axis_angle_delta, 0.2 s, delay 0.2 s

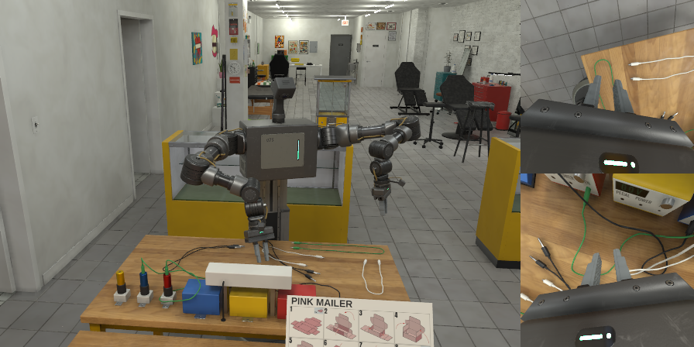R 553 -202 111, 37 7 -93, 19 -98 0, 23. L 423 392 204, 10 10 -99, 71 -70 0, 23. Base. Camera 2046 -579 943, -93 23 -30, 24 97 0

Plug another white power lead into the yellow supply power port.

right position: -0.9 2.1 0.3; rotation: 0.01 0.18 0.98 5.0
base: 0.0 0.0 0.0
